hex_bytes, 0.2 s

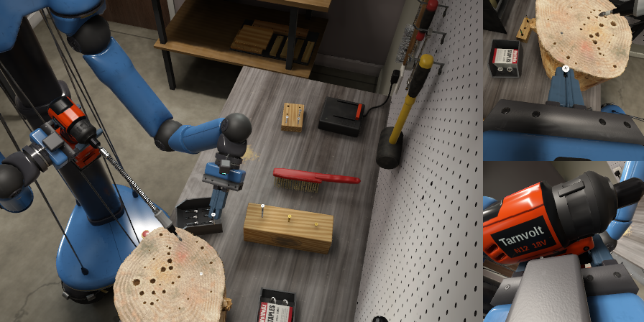R -387 761 686, 64 0 77, 64 55 -54, 65. L -83 944 534, -25 64 -73, -95 -1 33, 4. Base. Camera 1214, -1 80 60, 100 2 0

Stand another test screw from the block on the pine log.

7ED83A8008008008005239B784B98D75680789FFFF800800800
